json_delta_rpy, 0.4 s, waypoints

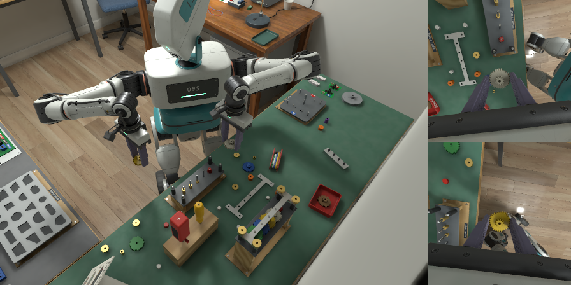R 349 -242 147, 0 0 -100, -84 -54 0, 49. L 367 96 164, 0 0 -100, -85 -53 0, 50. Base. Camera 1070 -160 1029, -63 17 -76, 24 97 2

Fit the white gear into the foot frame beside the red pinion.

{"right": {"position": {"x": 0.0, "y": 0.1, "z": 0.5}, "grip": 0.31}, "left": {"position": {"x": 50.3, "y": -115.0, "z": -33.3}, "rotation": {"roll": -0.1, "pitch": 0.0, "yaw": 0.4}, "grip": 0.31}}
